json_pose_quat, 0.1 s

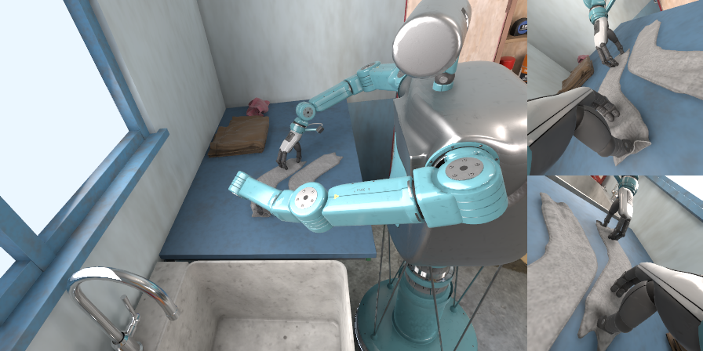R 482 -331 866, 2 1 -100, 73 68 2, 50, tips 15 13 124, 21 78 125, 4 78 125. L 562 -81 866, 1 -3 -100, -13 99 -3, 47, tips 15 -15 124, 21 -77 126, 4 -78 126. Base. Camera 271 699 1634, 25 -75 -61, -97 -18 -17
{"right": {"position": [0.482, -0.331, 0.866], "rotation": [0.004, 0.398, 0.917, 0.010], "gripper": 0.050, "thumb": [0.015, 0.013, 0.124], "index": [0.021, 0.078, 0.125], "middle": [0.004, 0.078, 0.125]}, "left": {"position": [0.562, -0.081, 0.866], "rotation": [0.002, -0.064, 0.998, -0.014], "gripper": 0.047, "thumb": [0.015, -0.015, 0.124], "index": [0.021, -0.077, 0.126], "middle": [0.004, -0.078, 0.126]}, "base": [0.000, 0.000, 0.000]}

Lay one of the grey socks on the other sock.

{"right": {"position": [0.484, -0.328, 0.864], "rotation": [0.005, 0.398, 0.917, 0.014], "gripper": 0.042, "thumb": [0.015, 0.016, 0.125], "index": [0.021, 0.073, 0.125], "middle": [0.004, 0.073, 0.125]}, "left": {"position": [0.563, -0.085, 0.865], "rotation": [0.002, -0.064, 0.998, -0.015], "gripper": 0.039, "thumb": [0.015, -0.019, 0.124], "index": [0.021, -0.072, 0.126], "middle": [0.004, -0.072, 0.126]}}
